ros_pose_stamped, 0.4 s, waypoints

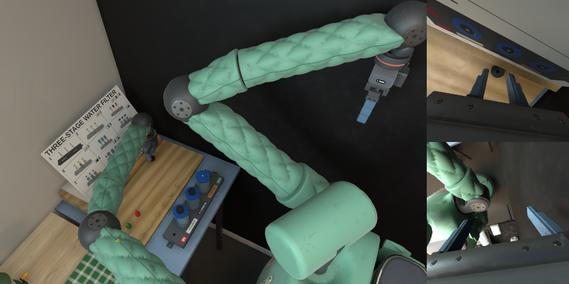R 102 -365 1522, 0 0 -100, 0 -100 0, 110. L 843 -269 936, 0 0 -100, 27 -96 0, 36. Base. Camera 133 316 2059, 34 -54 -77, -86 -51 -2
right_pose: {position: {x: 0.1023, y: -0.3652, z: 1.5224}, orientation: {x: -1.000, y: 0.000, z: 0.001, w: 0.001}}
right_gripper: {position: 0.1100}
left_pose: {position: {x: 0.8432, y: -0.2687, z: 0.9356}, orientation: {x: -0.990, y: -0.139, z: -0.001, w: 0.000}}
left_gripper: {position: 0.0359}
base: {forward: 0.0000, left: 0.0000, turn_left: 0.000}

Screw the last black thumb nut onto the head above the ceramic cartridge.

right_pose: {position: {x: 0.1030, y: -0.3651, z: 1.5226}, orientation: {x: -1.000, y: 0.000, z: 0.001, w: 0.000}}
left_pose: {position: {x: 0.8431, y: -0.2684, z: 0.9245}, orientation: {x: -0.998, y: -0.066, z: -0.003, w: -0.002}}
base: {forward: 0.0000, left: 0.0002, turn_left: 0.000}
